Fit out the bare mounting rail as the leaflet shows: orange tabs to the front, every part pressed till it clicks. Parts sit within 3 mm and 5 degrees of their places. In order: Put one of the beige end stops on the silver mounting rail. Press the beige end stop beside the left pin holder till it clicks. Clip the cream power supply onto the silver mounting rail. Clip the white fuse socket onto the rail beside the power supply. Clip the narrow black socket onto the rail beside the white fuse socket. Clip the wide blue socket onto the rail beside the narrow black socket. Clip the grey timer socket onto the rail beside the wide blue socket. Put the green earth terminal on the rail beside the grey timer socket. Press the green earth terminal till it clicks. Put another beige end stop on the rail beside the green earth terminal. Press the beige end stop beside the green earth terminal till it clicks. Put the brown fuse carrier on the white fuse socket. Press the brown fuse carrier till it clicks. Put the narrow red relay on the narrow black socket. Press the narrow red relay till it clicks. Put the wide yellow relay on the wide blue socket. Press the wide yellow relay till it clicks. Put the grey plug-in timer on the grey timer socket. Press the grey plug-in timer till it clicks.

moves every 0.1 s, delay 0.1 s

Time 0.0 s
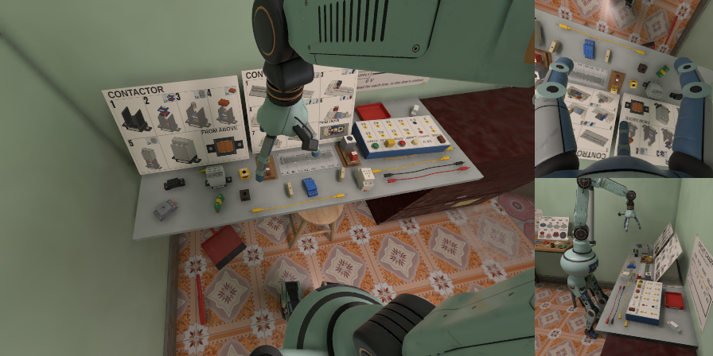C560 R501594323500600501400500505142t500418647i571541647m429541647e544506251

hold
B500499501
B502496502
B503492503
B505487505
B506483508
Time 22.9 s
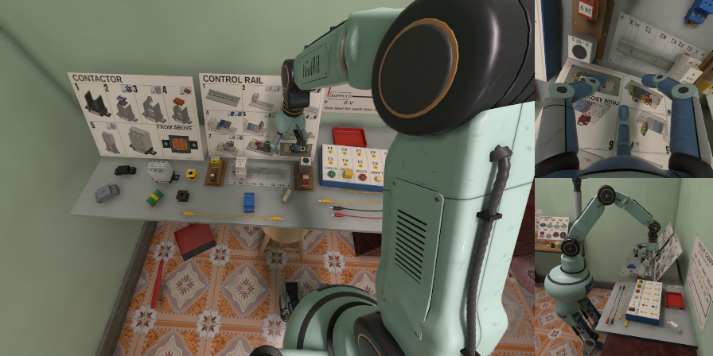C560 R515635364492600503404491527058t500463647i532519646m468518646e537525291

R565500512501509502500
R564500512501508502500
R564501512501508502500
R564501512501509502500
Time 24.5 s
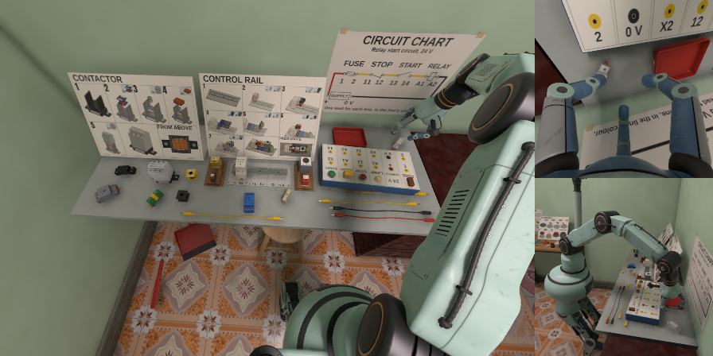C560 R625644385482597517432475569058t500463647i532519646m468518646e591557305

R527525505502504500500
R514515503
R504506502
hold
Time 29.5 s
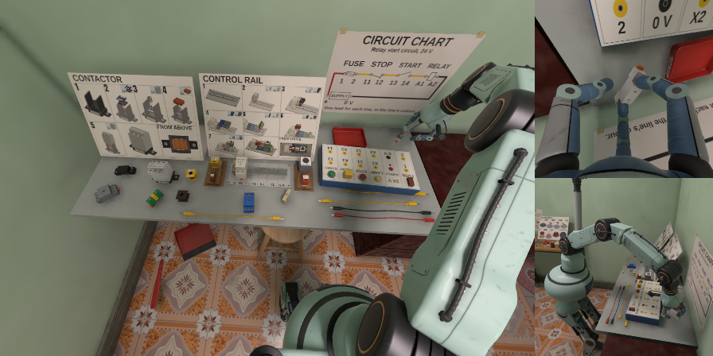C560 R623642385481597518428474564039t500474645i525513646m475513646e588552304

R440485488500492500500
R440494488499492500500
R439498487499491501500
R439500488499491501500
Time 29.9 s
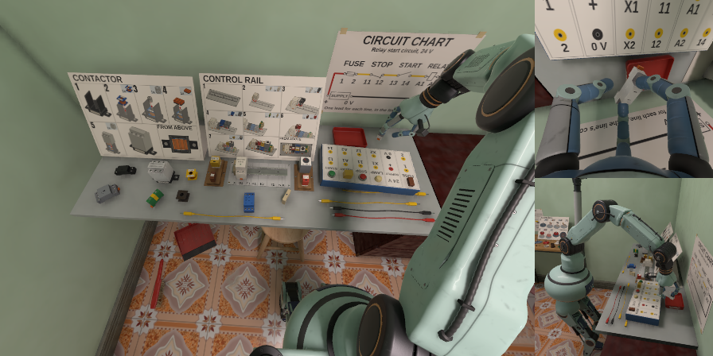C560 R600636380480597516421474556039t500474645i525513646m475513646e577539300

R439500488500492501500
R440499488500492500500
R440499488499492500500
R439500488499491501500
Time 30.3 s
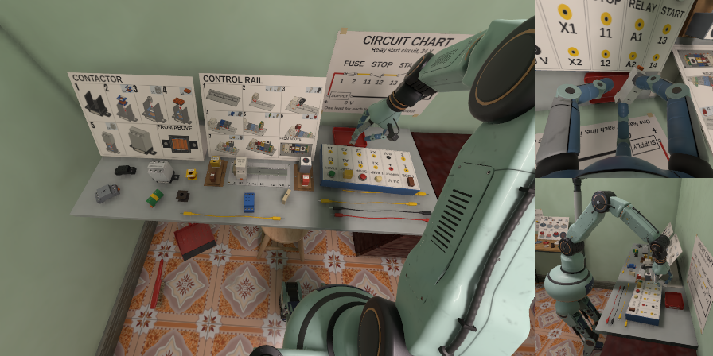C560 R571636374478597513414474545039t500474645i525513646m475513646e562529295

R439500488500491501500
R441499488500492501500
R439499488499492501500
R439500488499491500500
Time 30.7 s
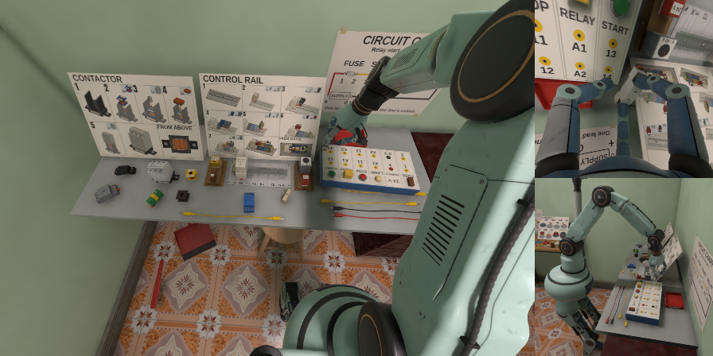C560 R544636369476597509410474534039t500474645i525513646m475513646e551525292

R440500489500492500500
R440500488500492501500
R441503488500492501500
R441509489500492501500
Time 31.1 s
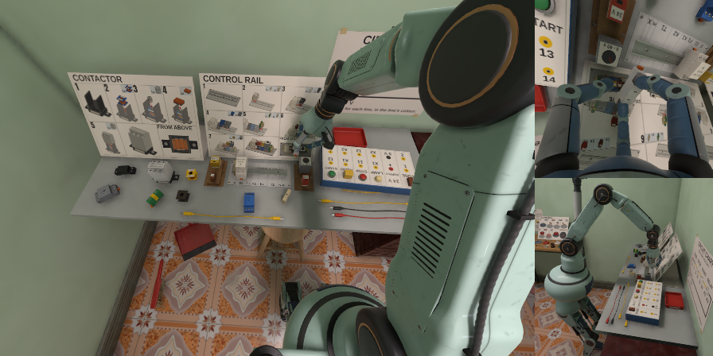C560 R518636363475597506406475523039t500474645i525513646m475513646e541524290

R440522489500492501500
R442533489500492501500
R450538490500493501500
R458537492500494501500
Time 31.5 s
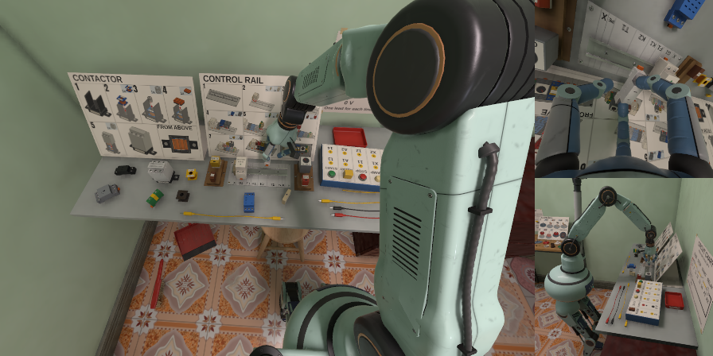C560 R493647358474597503404474511039t500474645i525513646m475513646e529530296

R474525495500496500500
R488513497
R496505499
R500502500500500501500
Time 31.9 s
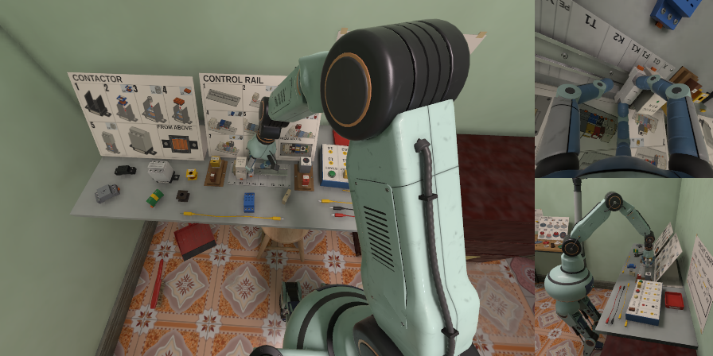C560 R483656356475597501403475506039t500474645i525513646m475513646e525535299

hold
hold
R498501501501500501500
R496503501
